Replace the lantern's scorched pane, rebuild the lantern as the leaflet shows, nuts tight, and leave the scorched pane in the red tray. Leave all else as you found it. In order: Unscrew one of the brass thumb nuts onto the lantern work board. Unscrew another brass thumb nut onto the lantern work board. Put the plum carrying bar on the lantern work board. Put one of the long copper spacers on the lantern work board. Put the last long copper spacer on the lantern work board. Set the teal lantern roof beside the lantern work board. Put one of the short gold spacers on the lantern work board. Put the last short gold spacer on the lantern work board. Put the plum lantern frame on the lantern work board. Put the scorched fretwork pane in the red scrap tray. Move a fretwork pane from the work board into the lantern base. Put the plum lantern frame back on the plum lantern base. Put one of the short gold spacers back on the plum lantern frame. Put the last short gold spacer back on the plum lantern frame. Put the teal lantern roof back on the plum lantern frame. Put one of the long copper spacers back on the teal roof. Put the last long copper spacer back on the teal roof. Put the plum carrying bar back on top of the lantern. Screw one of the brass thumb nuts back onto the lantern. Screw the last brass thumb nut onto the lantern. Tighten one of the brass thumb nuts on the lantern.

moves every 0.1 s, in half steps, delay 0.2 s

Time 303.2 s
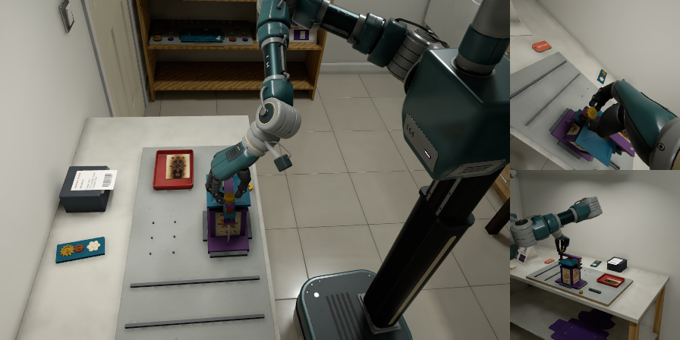C546 R497669394501600500410501456024t514527624i524566625m505565625r490542556l478541552e524588481

R502500498498428500500r500500502l501500501e517460510
R502500498498436500500r500500501
R502498498498444500500e504488500
R500498498498448500500r500500501l500500501e500530520
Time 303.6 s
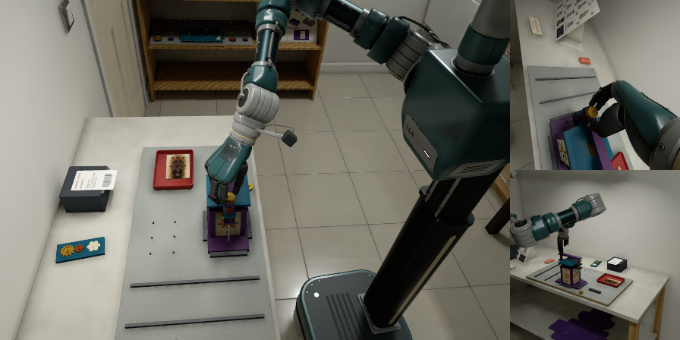C546 R497669393500600500446500416025t514527624i524567625m505567625r490541559l478541554e528581484

R500500500498450500500m501500500r500500502l500500502e495570531
R502500500500450500500t501500500i500499500m501499500r500499507l501498506e495586535
R504500498500440500500t501504500i500495500m501495500e492604523
R504498496500424500500i500495500m500495500e488614505
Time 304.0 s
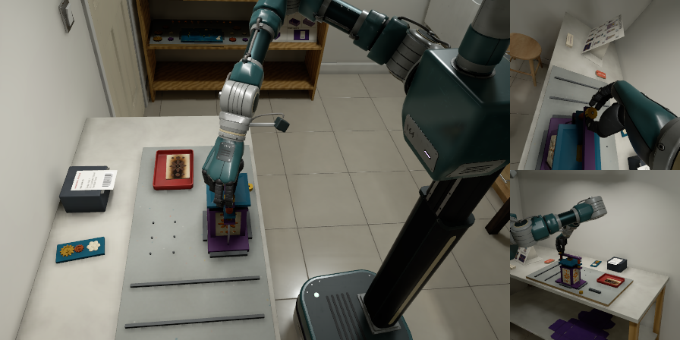C546 R496669394500600499478499403025t514527624i524566625m506566625r490541562l478540556e527591488

R504498498498426500500t500504500i500495500m500496500l500500501
R504498500498448500500t500504499i499498499m500498499
R504500498500484500500t500511497i499495498m500495497r500500497l500500498
R504500500500530500500t501518494i498492497m499492496l501500497
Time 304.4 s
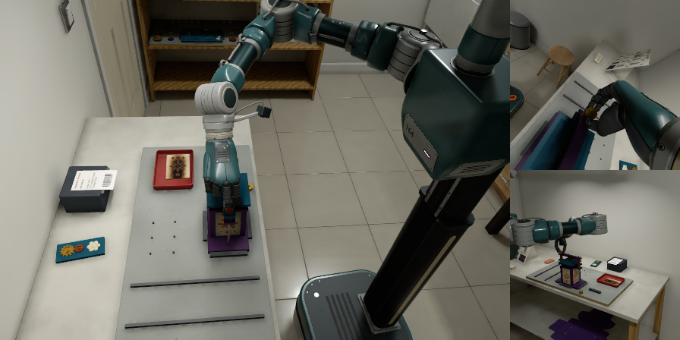C546 R496669393500600499522499403020t516528624i524563626m506563626r490540566l479539560e525607488

R504500500502566502500t500513496i499494498m500495497r500500497
R504500500502578502500t501511497m500495498r500500497l501501497e514452521
R502500498502574500500t501512497i499493498m500493498
R502500498500570500500t502513496i499492498m500491497r500500497l501501498
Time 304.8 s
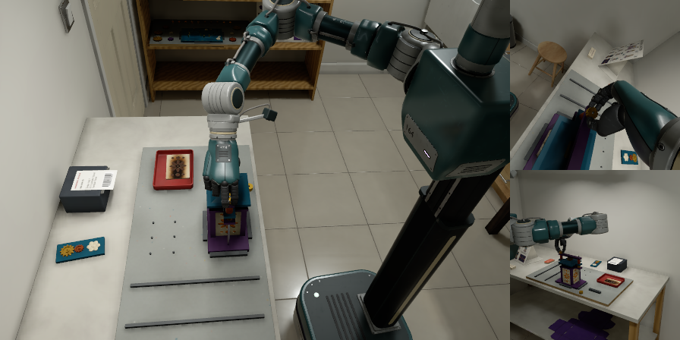C546 R496669394500600500489500401018t514530624i524563625m506564625r490540562l479539557e527602491

R502500500500570500500t503516495r500501497l500500498e504480504
R504500500500572502500t502510497i499495498m500494497l500500498
R502500498500576500500t502512497i499494498m499493497r500501497l500500498
R502498498500578500500l500501498
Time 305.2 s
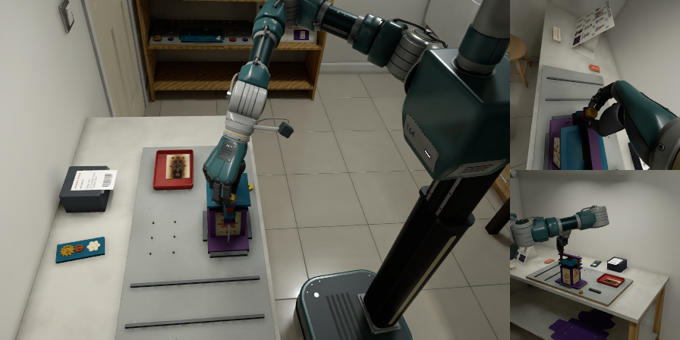C546 R496669394500600499444499417018t515530624i524563625m507564625r490541559l479540554e528597491

R502498498502590500500t502514496i498492498m499492497r500501498
R502498498502606500500t502516495i498491497m500491497l500501499e467508431
R502498496502618500500t502513496i498492498m500492497r500501499l500501499
R502498496502620502500t502516495i499491497m500492497
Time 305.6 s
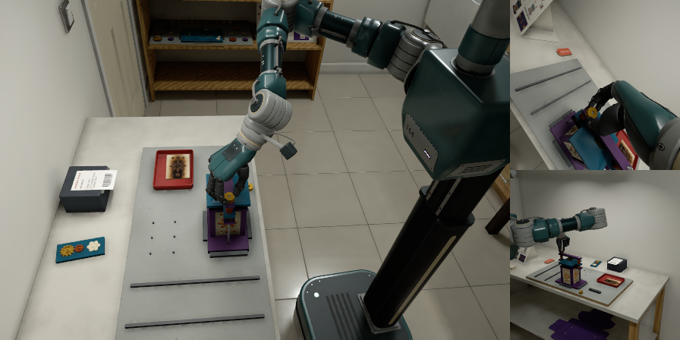C546 R496669394501600499406500466018t515530624i524563625m506563625r490542557l478541552e523600483

R502498496502620500500e467512391
R504498498502620500500e476504392
R504498498502620498500i498493498e485474391
R504498498504616498500e494452398
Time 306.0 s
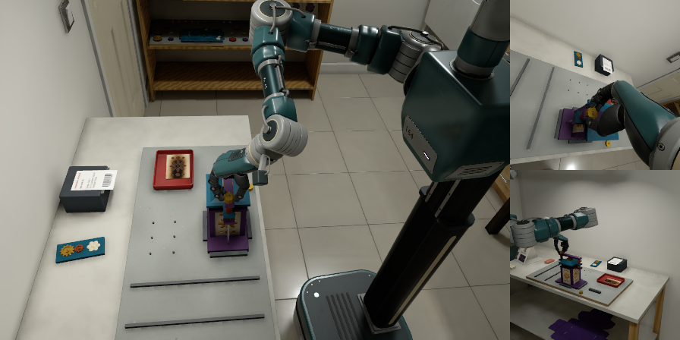C546 R496669393500600498407501537018t515530624i524562625m506563625r490543556l478541551e518602468

R504496498502582500500e501454426
R504496498502538500500
hold
Rt502511497i499494498m500494498
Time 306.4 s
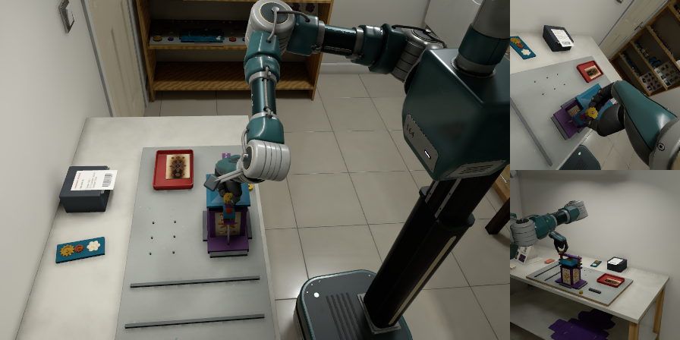C546 R496669393499600499451501587018t515530624i524563625m506563625r490543556l478541551e517595448

Rt502510497
hold
Rt501509498i499495499m500495498
Rt500504499i500498499m500498499
Rt500501500i500501500m500501500
Rt500499500i500501500m500501500
Rt500499500i500502500m500502500
Rt500498500i500502500m500502500
Ri500502500m500502500
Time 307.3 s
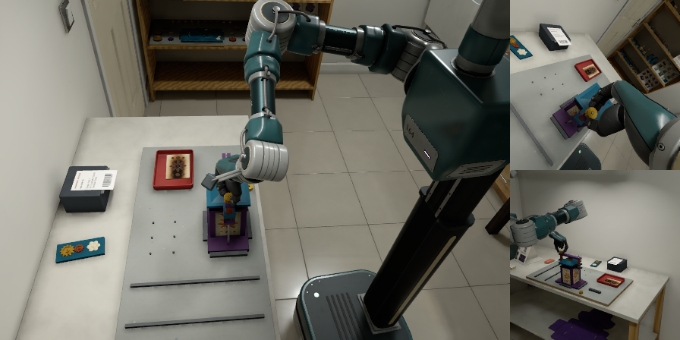C546 R497669393500600499451501587023t515527624i524565625m506566625r490543556l478541551e517595448

hold
Ri500502500m500501500r500500503l500500503
R502490498t500497500i500503500m500503500r500499504l500499503e502488498
R504480500r500498507l501498506e504476500
R511474507500494500500r500499504l500499503e507464509
R520480522500484500500r499500503l500500503e508464525
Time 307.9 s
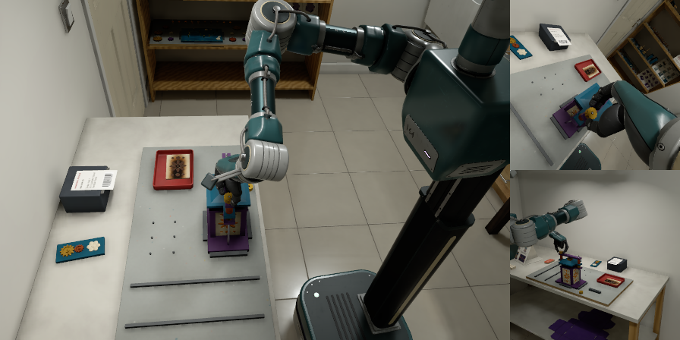C546 R496668393500600499451501587028t515525624i524568625m507569625r490542559l478541554e517592448

R532488545500470500500r500500502l500500502e510468557
R545496566500456500500r500499503e514474585
R550508586500444500500r500500502
R549520594500438500500r500500502l501500501e528504628
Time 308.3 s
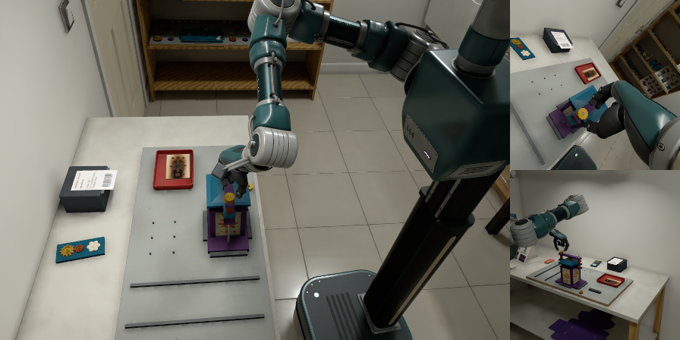C546 R501665399500600499439501579031t514524624i524569625m507570626r490541564l478540558e519586458

R541532596500436500500r500500501e538522641
R533544595500438500500e552528642
R523556592500442500500l500499501e566550646
R516564587500446500500e584582647
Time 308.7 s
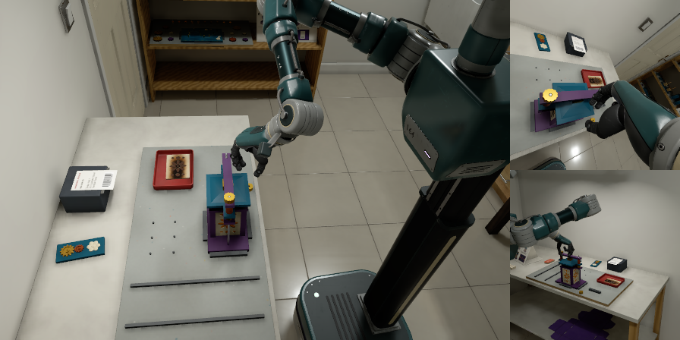C546 R508668416500600499414500551031t514524624i524569625m507570626r490541566l479540559e524587478

R510574579500452500500e598600637
R505584572500458500500e601596613
R500594560500466502500
R497602549500472502500e567568550
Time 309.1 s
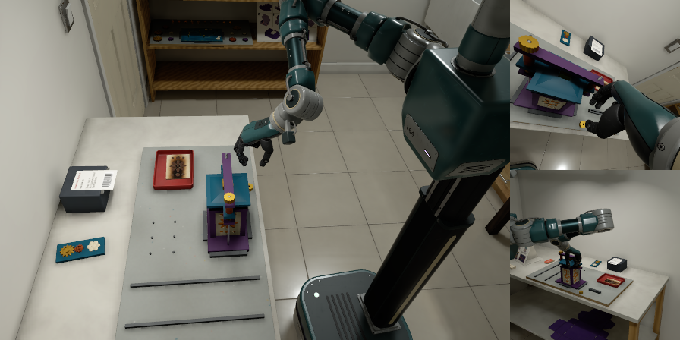C546 R511683436501600499401501511031t514524624i524569625m506570626r490540566l479539560e544605512

R495604535500480502500
R497604526500488502500
R499586512500494502500
R500564504
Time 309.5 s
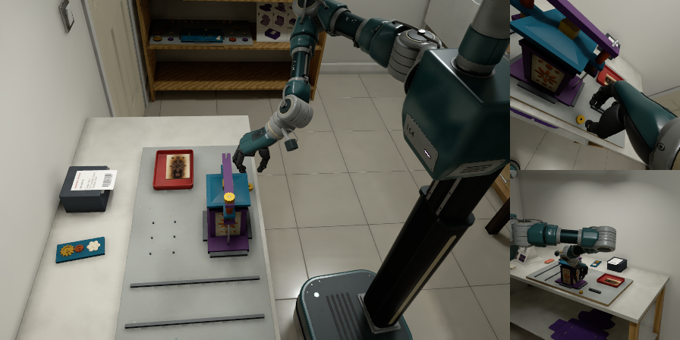C546 R510704446500600500400500493031t514524624i524569625m506570626r490540566l479539560e551616518

R502536500
R502518500500500500500
hold
R502502498
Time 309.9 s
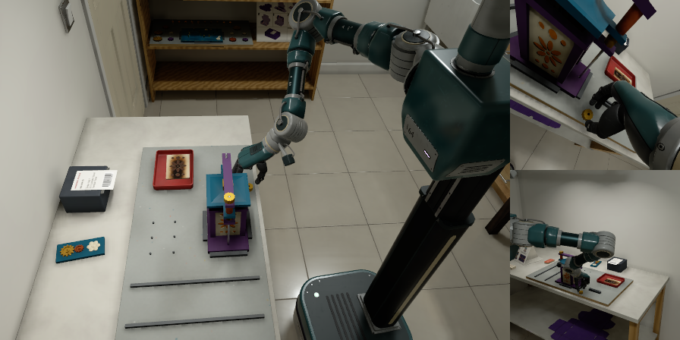C546 R510716447500600500400500491031t514524624i524569625m506570626r490540566l479539560e550621516

hold
hold
hold
R500510498
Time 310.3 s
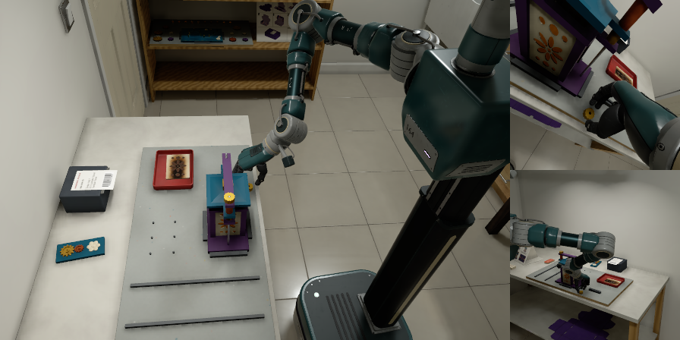C546 R510716447500600500400500491031t514524624i524569625m506570626r490540566l479539560e550621516

R500518498t501502500i500497500m500497500
R500518498t501505500i500495500m500494500
R500508500i500495500
R502502500t500504500i500495500m500494500
Rt500499500i500498500m500499500
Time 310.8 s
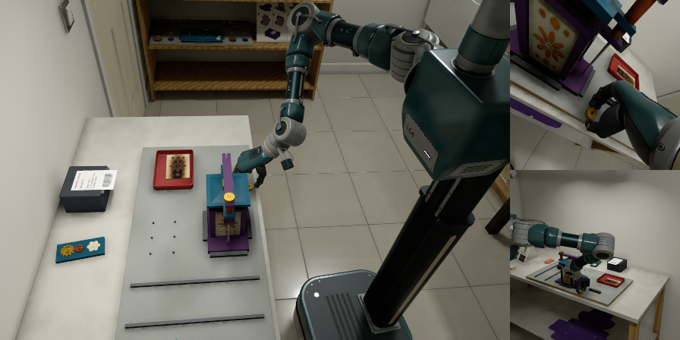C546 R510719447500600500400500490026t515526624i524567625m506567626r490540566l479539560e549622515

Rt500505498i499498499m500497498r500500499l500500499
Rt501512497i499496498m499495497r500500497l501500497
Rt501516496i499494498m499493497
Ri499493498r500500497l501501497
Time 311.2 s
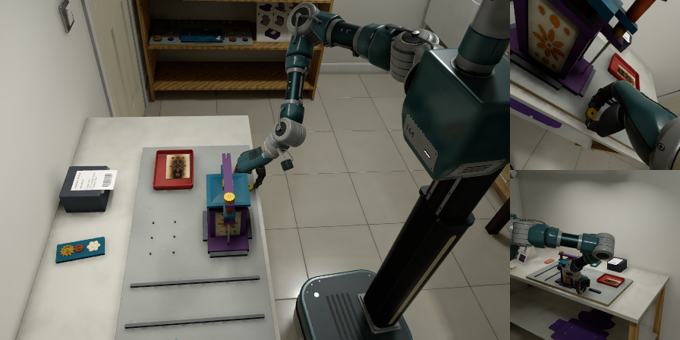C546 R510719447500600500400500491020t515528624i524563625m507564625r490540566l479539559e549623515

Ri499492498m500492497r500500497l501500497
R502496498t500510497i499494498m500494498r500500497l501500498
R502490498r500500497l500500498
R502470498500496500500r500500497l500500498
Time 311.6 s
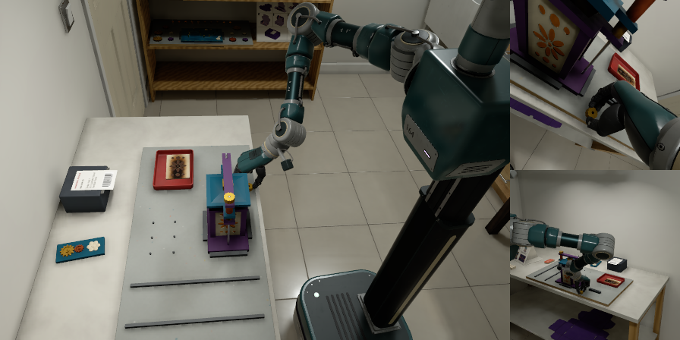C546 R510720447500600500400500491018t516530624i524563625m506563625r490540562l479539555e549623515

R502444496500490500500i499495499l500500498
R501418490500476500500r500501498l500501498
R500402482500454500500
R500404478500436500500
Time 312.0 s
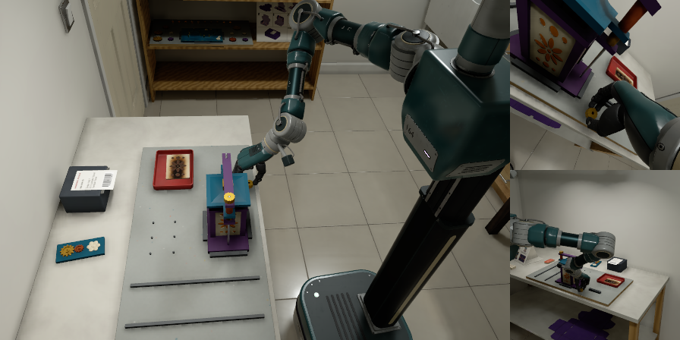C546 R510712447500600500401500486018t515530624i524563625m506563625r491540559l479539553e553618519

R500416476500426500500t500512497i499494498m500494498r499501499l500501499
R500430476500426498500t500514496i499493498m500493497
R498442476498430498500t501515496i499492498m500492497r499501499l500501499
R496452478498434500500t501516495r500501499
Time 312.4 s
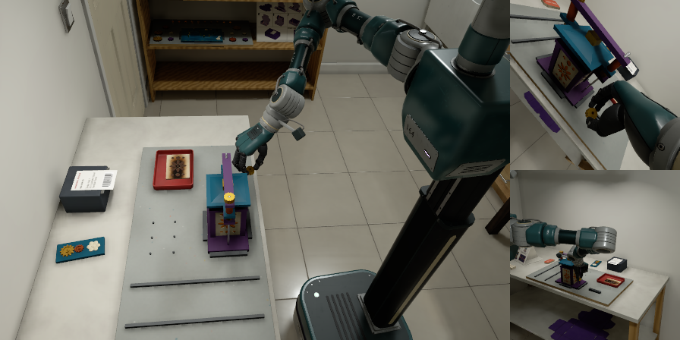C546 R510694443500600501417500445018t515530624i524563625m506563625r490541557l479541552e561609524

R496458480500436500500t501517495i499491498m500490497
R496462482500438500500r500501499e487486493
R496464480500436500500e483502492
R496464480498428500500
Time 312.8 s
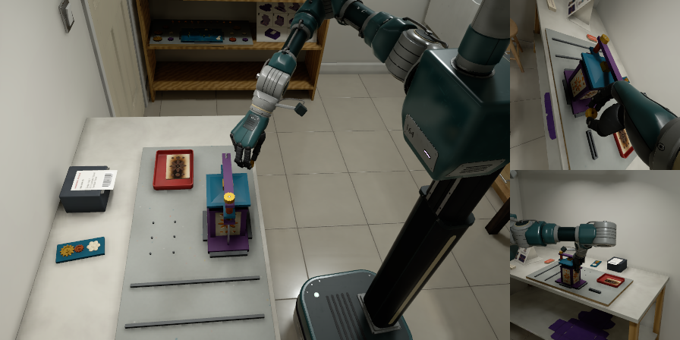C546 R508684439499600501449500414017t515530624i524562625m506563625r490542556l478541551e559603524

R494462478498422500500
R492462481498420500500
R492464481500420500500
R490466483500420500500
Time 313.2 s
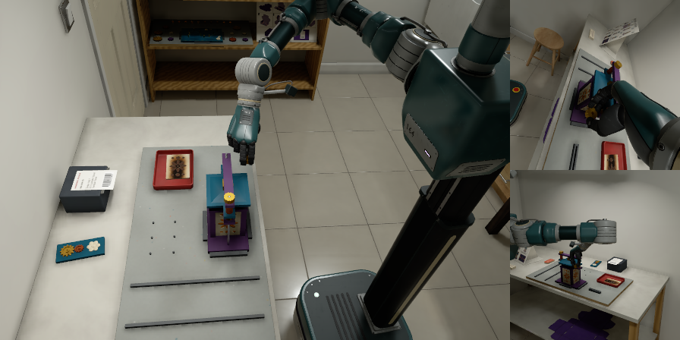C546 R507677436499600500496500400017t515530624i524562626m506563626r490543556l478541551e552604519

R489468485500422500500e439492448
R487470487500422500500e438490442
R485472487500422500500e440490437
R485476489500422500500e441494433
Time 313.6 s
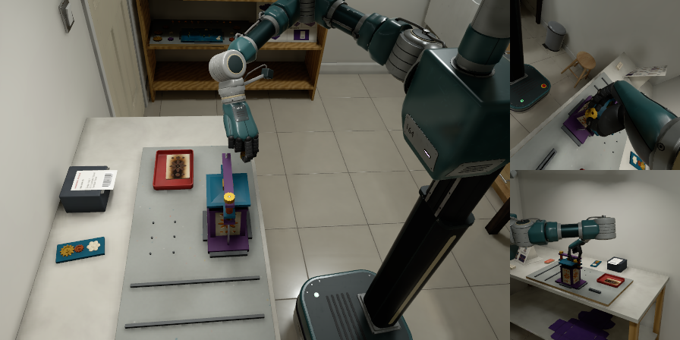C546 R504670432498600499549500413017t515530624i524562626m506563626r490543556l478541551e540602509

R483478492502422500500e447492433
R483480492502422500500e451490430
R481482492502422502500e453490426
R479484494500422502500e459484428
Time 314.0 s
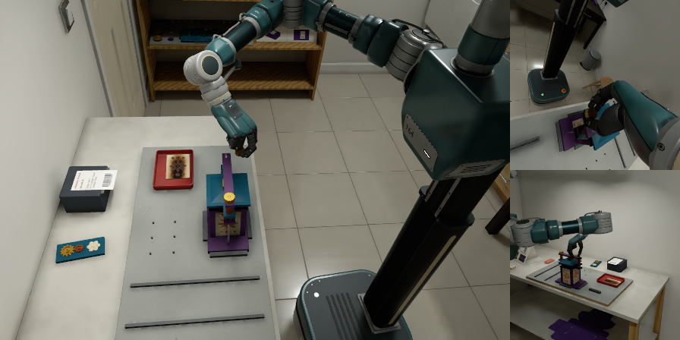C546 R501665431499600499588500452017t515530624i524562626m506563626r490543556l478541551e530600495

R478488496502422502500e465486431
R478492496502422500500e469490433
R482502496502430500500e479498448
R488510497500448500500t502516495i498492497e484502461
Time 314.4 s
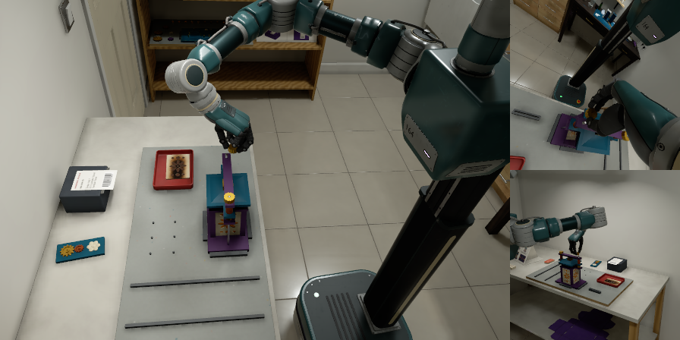C546 R496663430499600499600501505017t515530624i524562626m506563626r490543556l478541551e523598482

R494514499500468502500t502514496i498493497m500492496e490506477
R498510498t502511497i499495498m500494497
R502504498502496502500
Rt500512497i499494498
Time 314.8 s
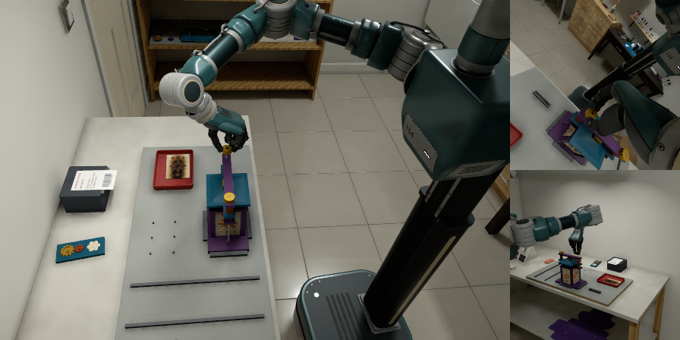C546 R493665429499600498593502537018t516529624i524562625m506563625r490543556l478541551e521598477

hold
hold
hold
hold
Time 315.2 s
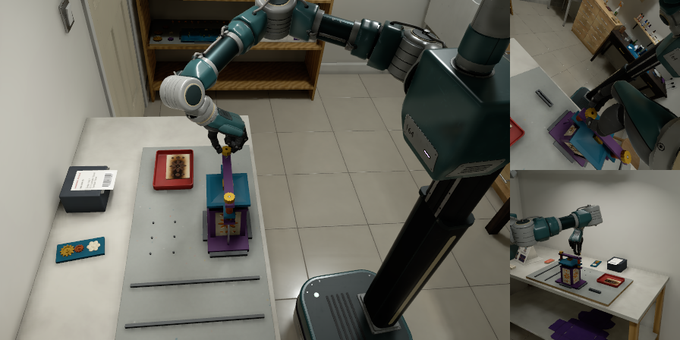C546 R493665429499600499593502537018t515529624i524562625m506563625r490543556l478541551e521598476

R502502500
R502504498498500498500
R502508498
R502508498
R502508498
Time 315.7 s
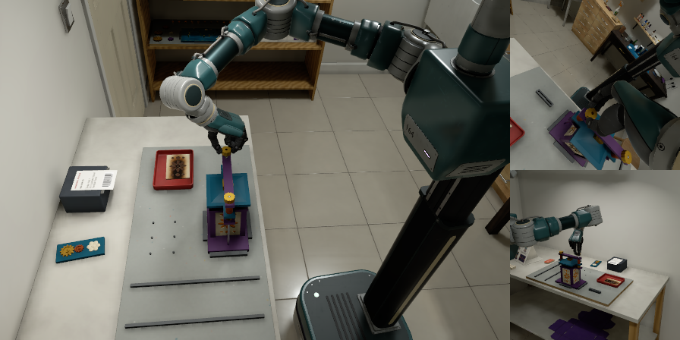C546 R493666429499600499593501537018t515529624i524562625m506563625r490543556l478541551e521599476

hold
R504502498
hold
hold
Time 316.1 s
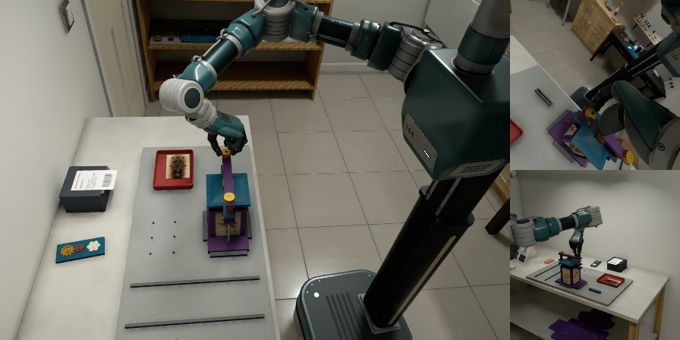C546 R493667429500600498593501537018t515529624i524562625m506563625r490543556l478541551e521600476

hold
R502502500
R504504500502500502500
R504504498
R504502498
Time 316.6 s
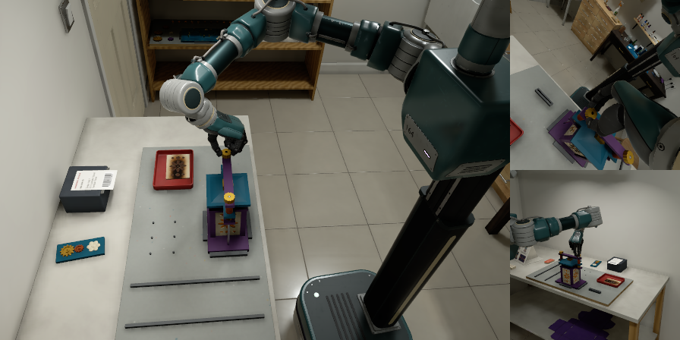C546 R493668429499600498593501537018t515529624i524562625m506563625r490543556l478541551e521600476

hold
hold
hold
hold
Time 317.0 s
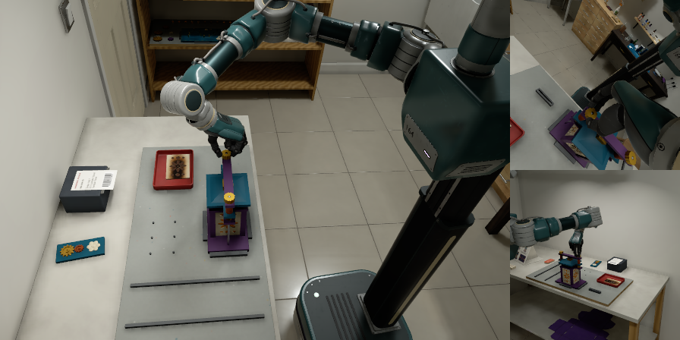C546 R493668429499600499593501537018t515529624i524562625m506563625r490543556l478541551e521600476

hold
R502498498500506500500
R502498498500512500500
R504498498500514500500
R504498498500520500500
R504498498500554500500e508506523
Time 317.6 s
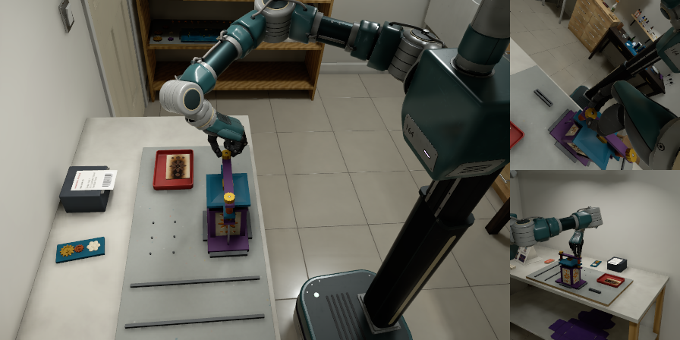C546 R493668429499600499595501531018t515529624i524562625m507563625r490543556l478541551e521600477

R504498498500592500500
R504498498498612500500e528504566
R504500498498616500500
R502498498498616500500t502514496m499493497
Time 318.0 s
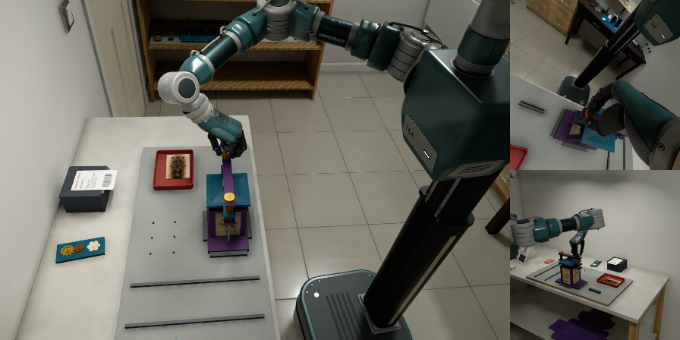C546 R493668429499600499598501478018t515529624i524562625m507563625r490543556l478541551e524602485

R502500498500616500500t502515495m499492497e554502583
R502500498500616500500t502513497i499495499m500494498
R504498496498616500500t502514496i499494498m500493497e563488574
R504498498498612500500t501516495i499493498m500492497
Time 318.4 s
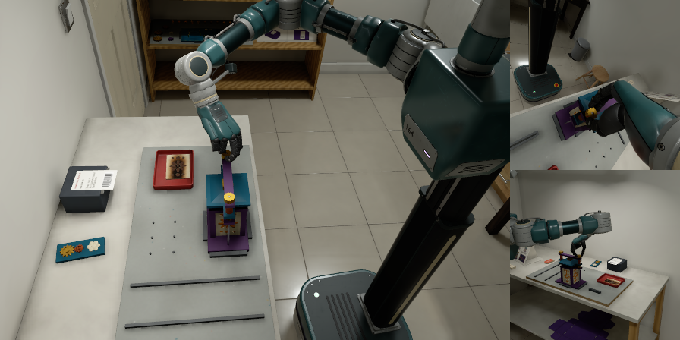C546 R493668429499600500551501414018t515529624i524562625m506563625r490543556l478541551e534601502

R502500498498606500500t502518494i498492497m499491496
R502500498500592500500e541468532
R502500498500576500500
R502500498500564500500t502517495m500491497
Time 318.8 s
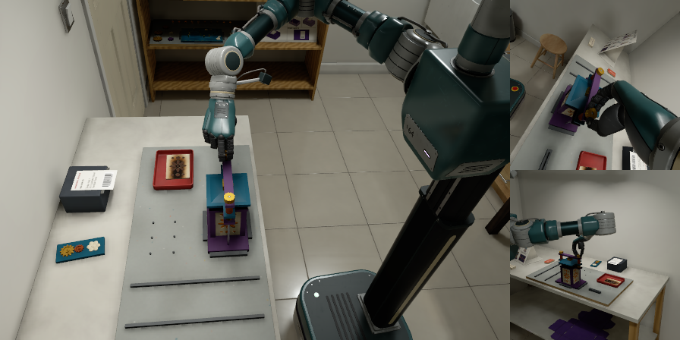C546 R493668429499600499481499402017t515530624i523562625m506563625r490543556l478541551e545597513

R502500498500562500500t501515496i499493498m500493498e515484509
R502500498500562500500t501513497i499494499m500494498e513506513
R502500498500564500500t501512497i499495499
R502500500500564500500t501514496i499494498m500493497
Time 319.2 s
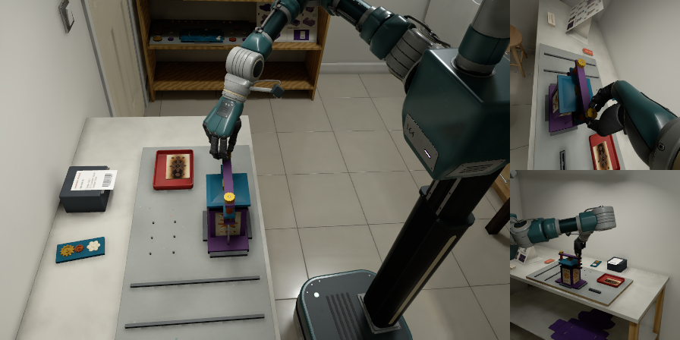C546 R493668429499600499441499419018t515529624i523562625m506563625r490543556l478541551e548593515

R502500498500568500500t502517495i499492498m500492497
R502500498500578502500t501513496i499494498m500493497
R500500498500588502500
R500500498500600500500t501515496i499493498m500492497e445498449
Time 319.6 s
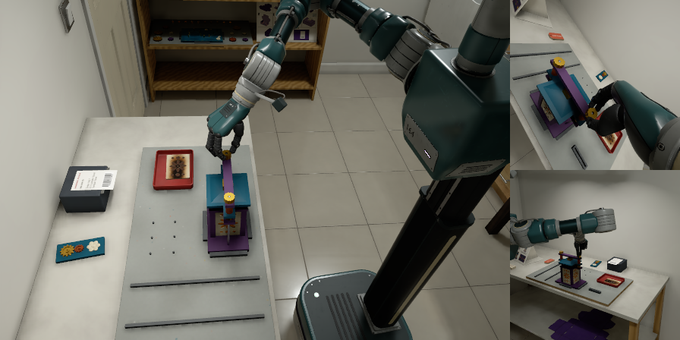C546 R493668429499600499411499455018t515530624i524562625m506563625r490543556l478541551e546595514

R500500498500610500500t502517495i499492498m500491497
R502498498500616500500t502518495e425494411
R502498500500618500500t502518494
R502500500500618498500e439504405
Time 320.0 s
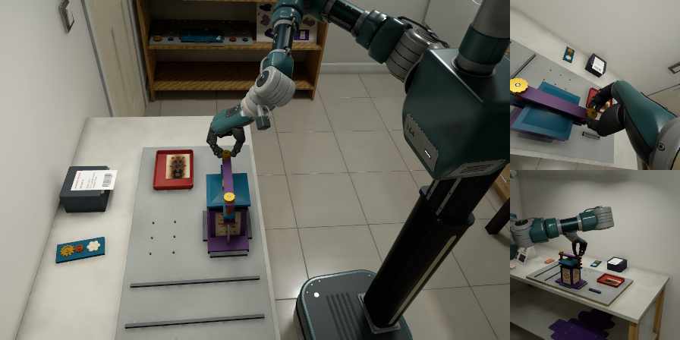C546 R493668429499600498404499527018t515529624i524562625m506562625r490543556l478541551e534595500

R502500498500616498500
R504498498502584498500
R504498498502540498500
hold
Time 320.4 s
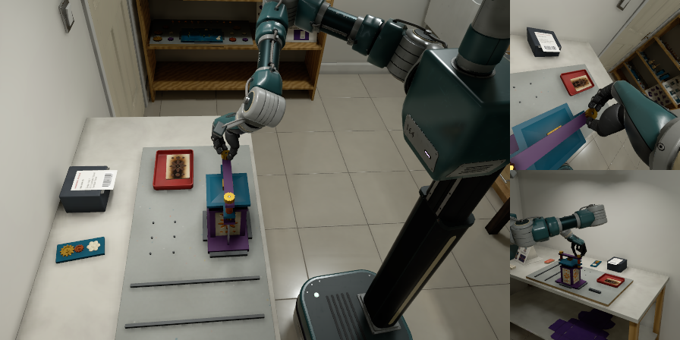C546 R493669429498600499447500585017t514530624i524562625m506563626r490543556l478541551e524597485

R504498500500502500500
Rt502514496i499494497m500493496
Rt501512497i499495498m500494497
R504500498500498498500t501508498i499496499m500496498
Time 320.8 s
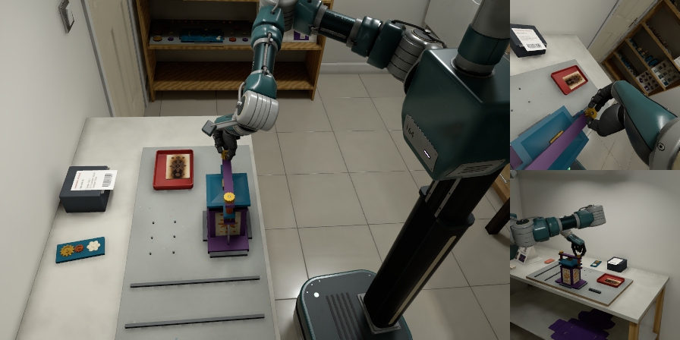C546 R493668429498600499451500587018t515530624i524562625m506563626r490543556l478541551e524597484

R502500498500492498500t500502499i500499500m500499500
R502500498500476498500t500499500i500500501m500500501
R502500500500444498500t500499500i500501500m500501500e519488534
R504502500500412500500t500498500i500502500m500502500
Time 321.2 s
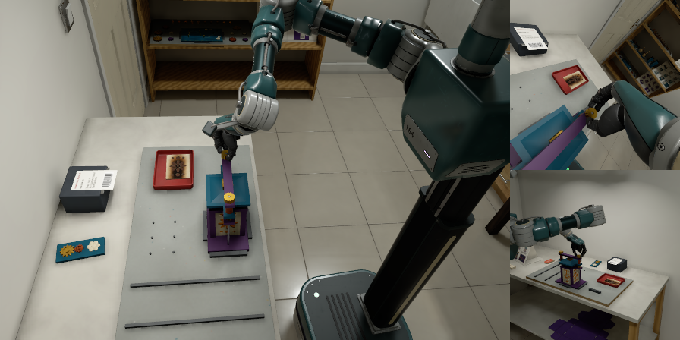C546 R493669429500600499445501584020t515528624i524563626m506564626r490543556l478541551e524597485

R504502500498392500500t499498500i500502500m500503500e552492581
R504500500498384500500t499498500i500502500
R504498498498382500500t499500500i500503500m500502500r500499501l500499501e575504595
R504500498498384502500r500497503l501497503
